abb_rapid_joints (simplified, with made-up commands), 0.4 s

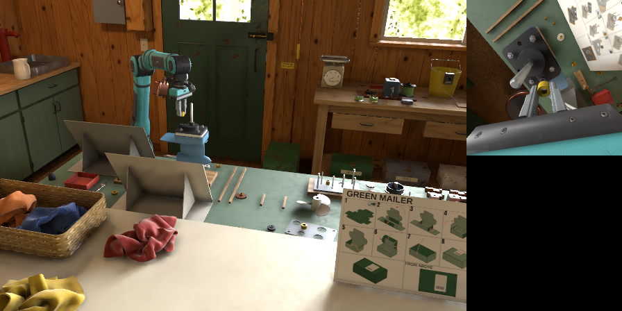R joints -43 11 72 0 97 153, 578 479 346, 0 0 -100, 94 -35 0, 23. Base. Camera 2327 1118 967, -89 -20 -41, -22 97 2
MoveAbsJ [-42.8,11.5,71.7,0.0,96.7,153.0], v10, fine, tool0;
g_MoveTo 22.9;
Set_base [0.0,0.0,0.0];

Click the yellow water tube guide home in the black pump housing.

MoveAbsJ [-42.8,10.9,73.2,0.1,95.5,152.7], v20, fine, tool0;
g_MoveTo 14.6;
Set_base [0.0,-0.1,0.0];
